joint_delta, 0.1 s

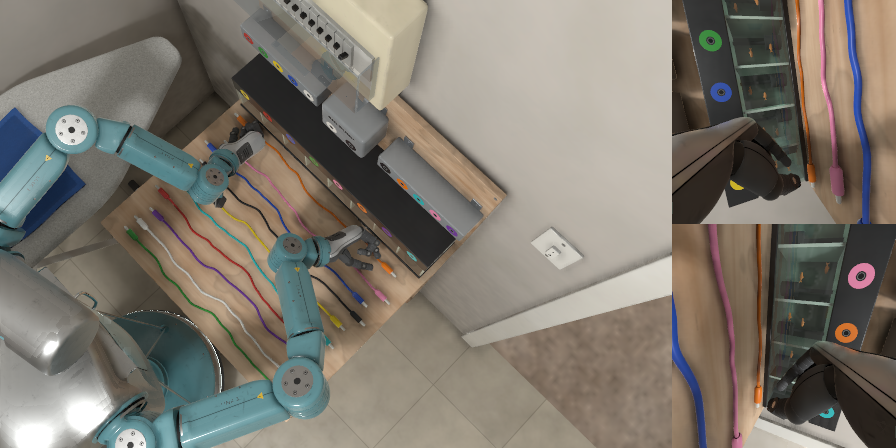R joints 110 33 -112 94 32 -84 45, 668 -286 50, 18 -76 -62, 98 21 4, 6, tips 15 31 124, 15 62 125, 6 44 74. L joints 115 12 -120 87 40 -79 51, 676 144 51, 33 71 -62, -92 39 -5, 6, tips 15 -31 124, 15 -62 125, 6 -44 74. Torso joints 192. Base. Camera 419 -418 1486, 17 17 -97, 71 -71 0

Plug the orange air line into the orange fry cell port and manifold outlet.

R481496496474486520503501t500499500i499501500m500500499 L482502492481482523497501t499501500i499499500m500500499
